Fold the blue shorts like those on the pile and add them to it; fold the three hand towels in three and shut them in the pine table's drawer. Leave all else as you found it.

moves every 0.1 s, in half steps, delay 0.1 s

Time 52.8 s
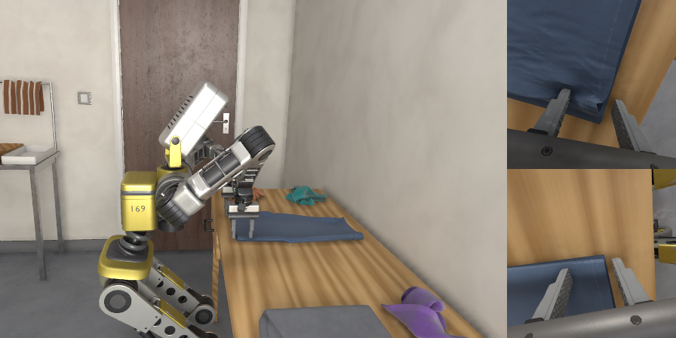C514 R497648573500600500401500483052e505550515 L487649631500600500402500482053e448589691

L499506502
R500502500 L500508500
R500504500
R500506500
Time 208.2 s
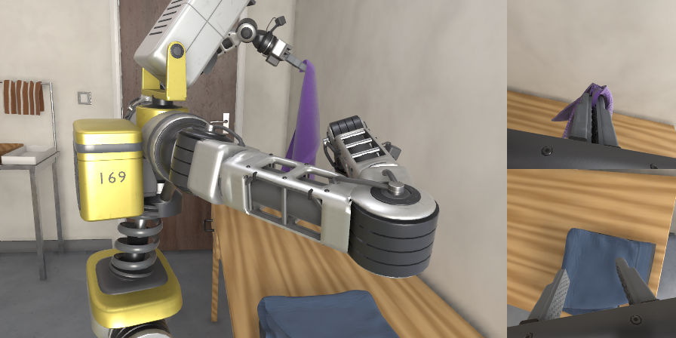C514 R560576436534587537562508422060e540541344 L542497560587547515517500401004e433508561

R483508549509468487500
R484508547509468487500
R483510549509468487500
R483508549509468487500e509508515
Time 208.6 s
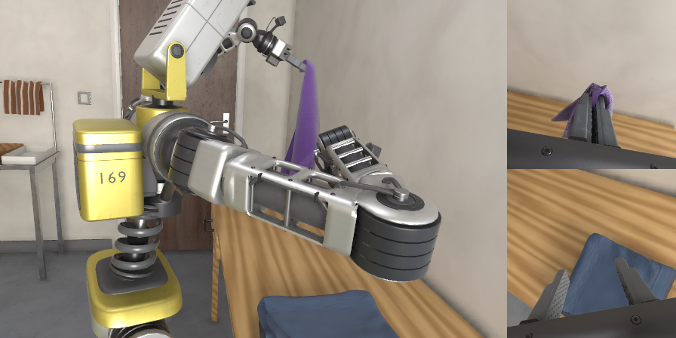C514 R557578446532580550580505440060e542544347 L542497560587547515517500401004e433508561

R484508547509470487500e509508515
R484508547509470487500e509512515
R484508544508470488500e509512515
R490504527504482493500
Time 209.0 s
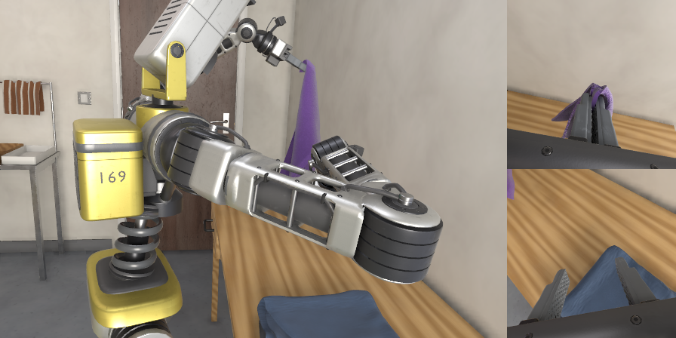C514 R553579455528575560590501457060e544546351 L542497560587547515517500401004e433507561

R496502510502494497500
hold
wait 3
R500500500
hold
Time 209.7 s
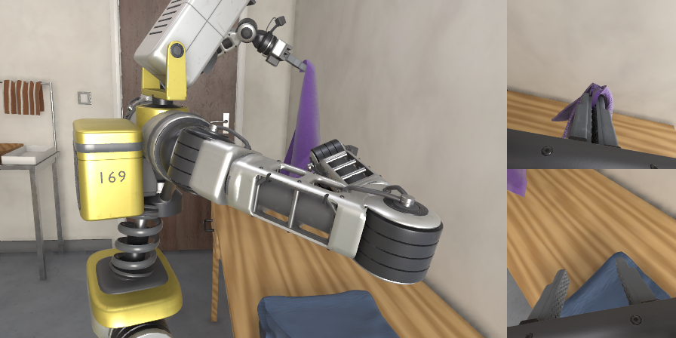C514 R553580457527574561592500460060e544546351 L542497560587547515517500401004e433507561

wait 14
R500498500e502504501 L500498500e503502499
Re502508501 Le505506496
Re503512502 Le508510495
Re503516502 Le509514494
Re505518503 Le512516493
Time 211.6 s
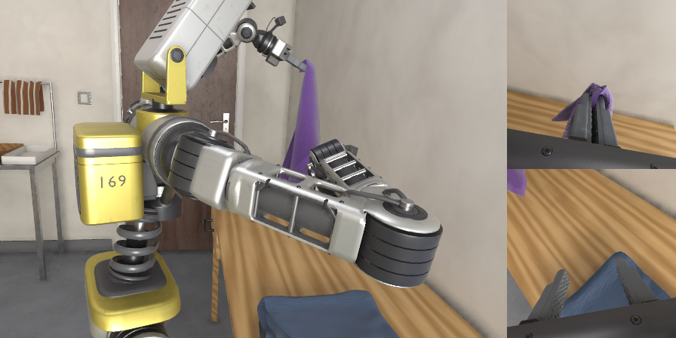C514 R553579457527574561591500460060e544548351 L542496560587547515517500401004e434509560

hold
hold
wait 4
B500500499
B500500491
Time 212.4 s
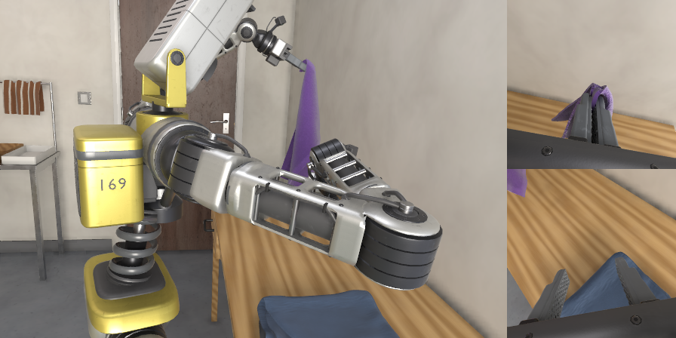C514 R553579457527574561591500460060e544548351 L542496560587547515517500401004e434509560

B500500475
R501500498 L502500497 B500500458
B500500444
R502500497 L502500497 B500500437
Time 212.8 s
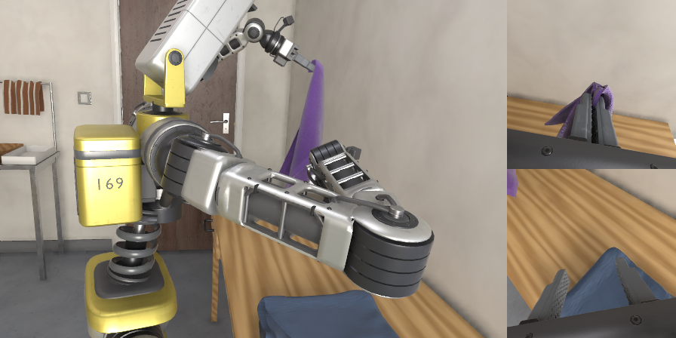C514 R554579447533574559587500451060e534548341 L553496551588547507508500400004e448509561

L501500498 B500500435
R498500499 L501498498500502500500 B500500438
B500500446
L499500502 B500500460
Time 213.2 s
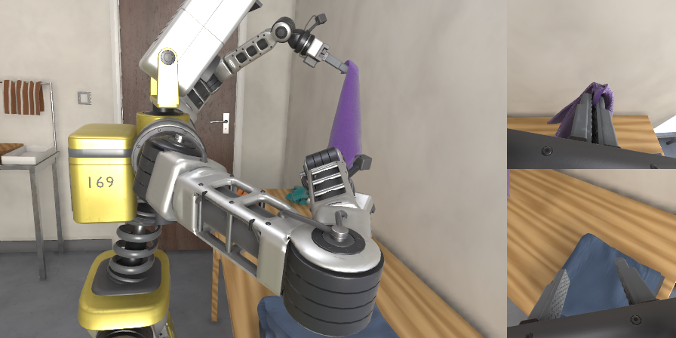C514 R554579426543574551577500436060e514548326 L573496528587547490489500401004e472509558

R501500503 B500500477
L497500505
R501500503
hold
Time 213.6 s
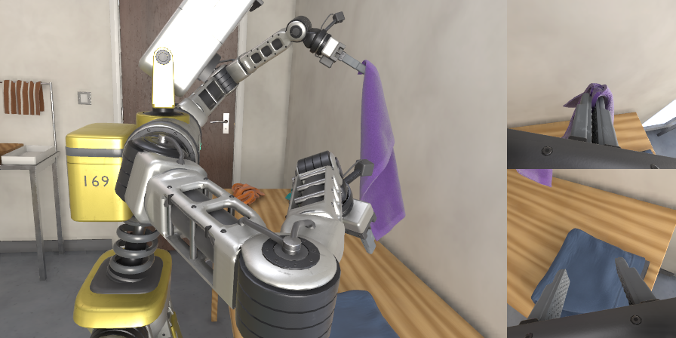C514 R554579420546574549573500431060e510548324 L578497521587547485483500401004e476509558

hold
R500500500
hold
hold
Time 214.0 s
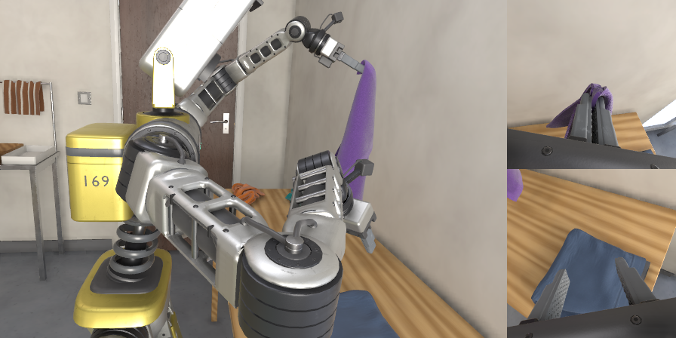C514 R554579420546574549573500432060e510548324 L578496521587547485483500401004e476509558

hold
hold
hold
hold
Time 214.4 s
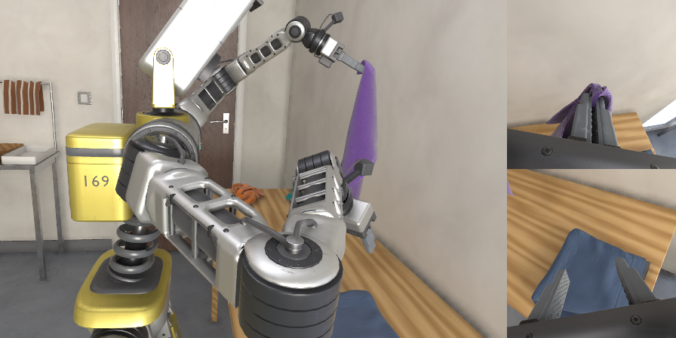C514 R554579420546574549573500431060e510548324 L578496521587547485483500401004e476509558

hold
hold
hold
hold
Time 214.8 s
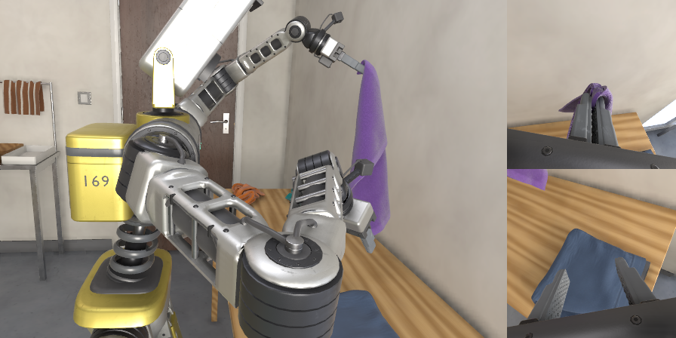C514 R554579420546574549573500432060e510548324 L578496521587547485483500401004e476509558

hold
hold
hold
hold
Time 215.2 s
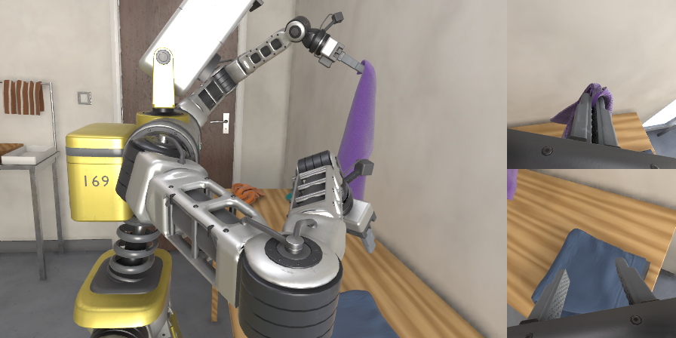C514 R554579420546574549573500431060e510548324 L578496521587547485483500401004e476509558

hold
hold
hold
hold
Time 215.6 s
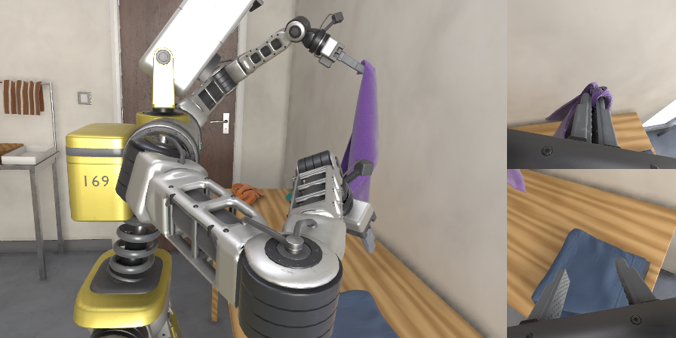C514 R554579420546574549573500431060e510548324 L578496521587547485483500401004e476509558

hold
hold
hold
hold
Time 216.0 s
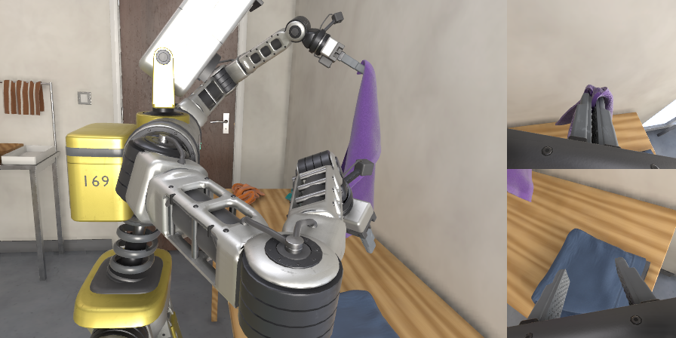C514 R554579420546574549573500431060e510548324 L578496521587547485483500401004e476509558

hold
hold
hold
hold
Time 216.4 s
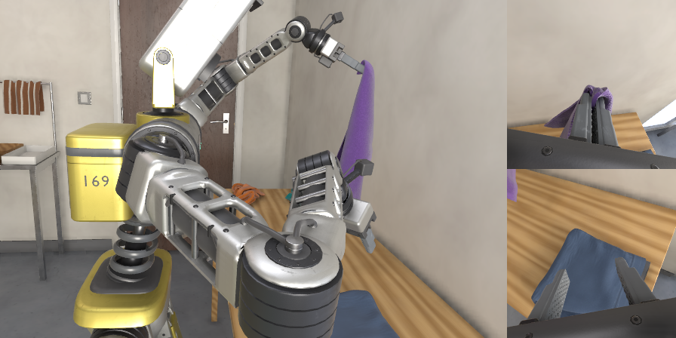C514 R554579420546574549573500431060e510548324 L578496521587547485483500401004e476509558

hold
hold
hold
hold
